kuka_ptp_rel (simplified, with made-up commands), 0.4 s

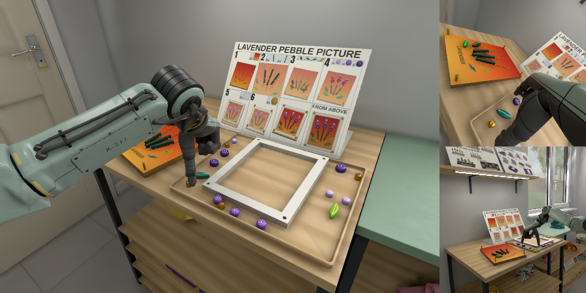R joints 29 -5 107 24 -74 -42, 499 -119 51, 0 0 -100, 98 22 0, 73, tips 20 -6 149, 20 119 150, 8 53 89, -13 48 79. Torso joints 716. Base. Camera 50 -395 416, 77 37 -52, 40 -91 -6

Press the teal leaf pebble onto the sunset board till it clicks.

PTP_REL {A1 0.45, A2 0.13, A3 -0.15, A4 0.44, A5 -0.37, A6 -0.88}
GRIP(49.1)
SET_thumb({thumb_x -0.5, thumb_y 13.8, thumb_z -0.7})
SET_index({index_x -0.7, index_y -13.7, index_z -0.7})
